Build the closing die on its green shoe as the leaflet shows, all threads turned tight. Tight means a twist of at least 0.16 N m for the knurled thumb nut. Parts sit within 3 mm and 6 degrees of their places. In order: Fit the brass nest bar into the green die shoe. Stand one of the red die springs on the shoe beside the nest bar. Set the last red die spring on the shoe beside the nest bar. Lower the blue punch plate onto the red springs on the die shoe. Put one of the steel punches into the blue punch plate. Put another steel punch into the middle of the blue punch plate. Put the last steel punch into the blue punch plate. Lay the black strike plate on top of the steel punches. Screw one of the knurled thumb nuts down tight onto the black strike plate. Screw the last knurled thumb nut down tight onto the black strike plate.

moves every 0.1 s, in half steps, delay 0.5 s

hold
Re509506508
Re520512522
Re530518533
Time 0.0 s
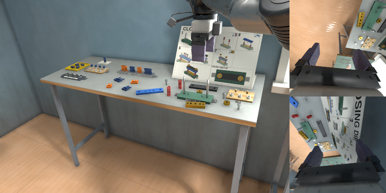C529 R575553534500600500549500587094e625528474 L544560417500600500549500587094e562518338

Re528516532
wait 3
B501500501
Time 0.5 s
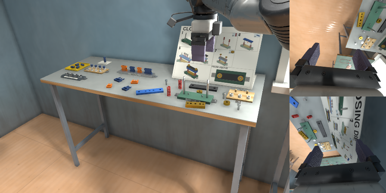C529 R575553534500600500549500587094e628530478 L544560417500600500549500587094e562518338

B502500505
B504500511
B507500517
B510500523
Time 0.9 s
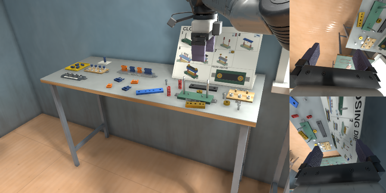C529 R575553534500600500549500587094e630532480 L544560417500600500549500587094e562518338

B512500529
B515499535
B518498540
B522498545
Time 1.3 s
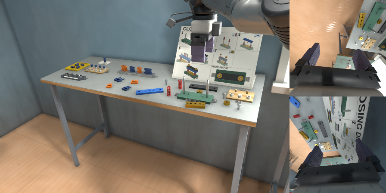C529 R570553532500600500546500589094e627532480 L543560415500600500546500589094e562518336

B525497550
B528495556
B530494560
B534492564
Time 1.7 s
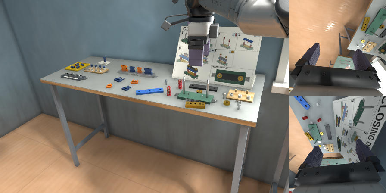C529 R553553526500600500537500593094e615532479 L538560406500600500537500593094e565518330

B537489568
B540486572
B542483575
B544479578
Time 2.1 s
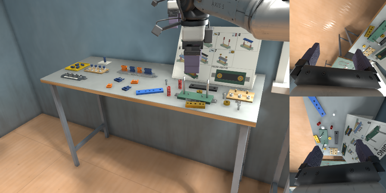C529 R527553514500600500522500598094e595532477 L530560393500600500522500598094e570518322

B545475581
B546472583
B546468585
B546463586
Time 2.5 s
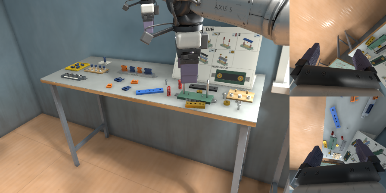C529 R495553496500600500501500600094e569531474 L523560378500600500501500600094e577518317

B544459587
B542456589
B540453589
B537451588
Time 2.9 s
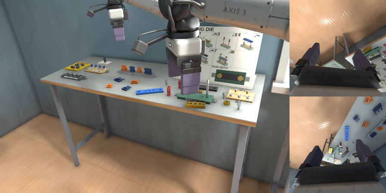C529 R463553472500600500477500597094e541531469 L519560365500600500477500597094e586518318

B533449588
B528448587
B524448586
B521449584
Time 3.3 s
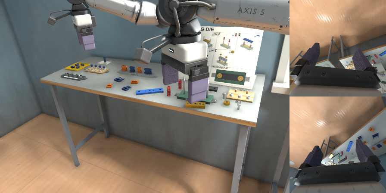C529 R437553446500600500453500588094e513531463 L519560357500600500453500588094e596518329

B517450582
B512452579
B508454576
B506457573
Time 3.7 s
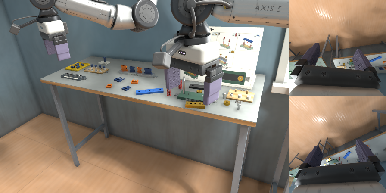C529 R422553420500600500432500573094e491531456 L524560355500600500432500573094e605518347

B503460570
B501464566
B499468561
B498471557
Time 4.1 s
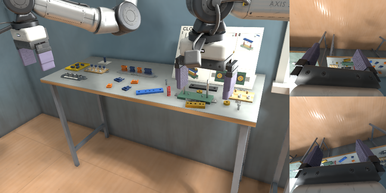C529 R418553398500600500417500556094e477531449 L532560358500600500417500556094e613518370

B497474552
B496478547
B496481542
B497484537
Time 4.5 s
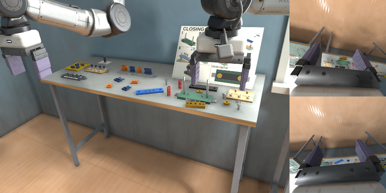C529 R422553382500600500408500538094e470532444 L542560365500600500408500538094e619518392

B497487531
B497490525
B497493519
B498495513
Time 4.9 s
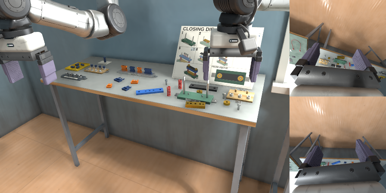C529 R429553372500600500403500525094e468531440 L550560373500600500403500525094e623518410

B499497507
hold
hold
hold
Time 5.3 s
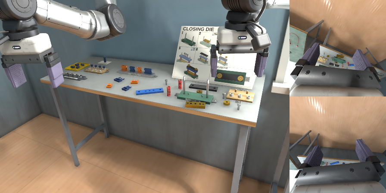C529 R435553367500600500401500517094e468532438 L555560377500600500401500517094e624518420

hold
hold
L500496500500506500460
L500490502500512500460
